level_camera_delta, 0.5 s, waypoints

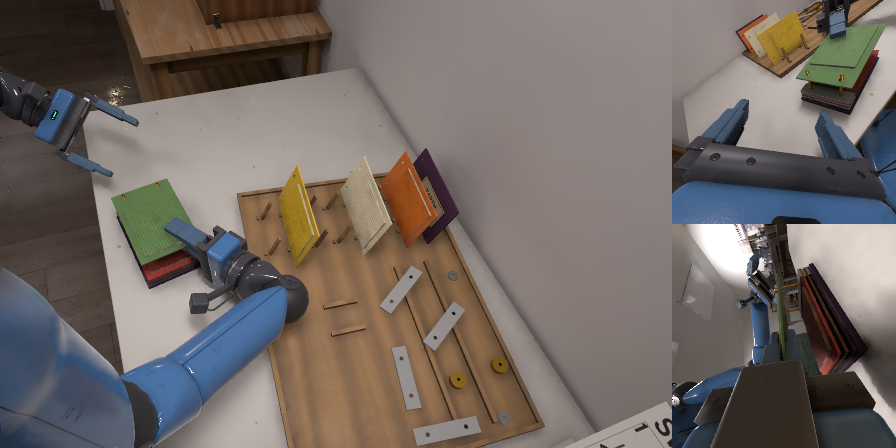R -189 685 453, -84 6 55, 3 100 -5, 11. L -323 676 624, 91 37 -18, -36 50 -79, 94. Base. Camera 758, 9 81 58, 99 -11 0

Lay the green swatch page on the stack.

R500512503486500492489 L500500500 B500500500
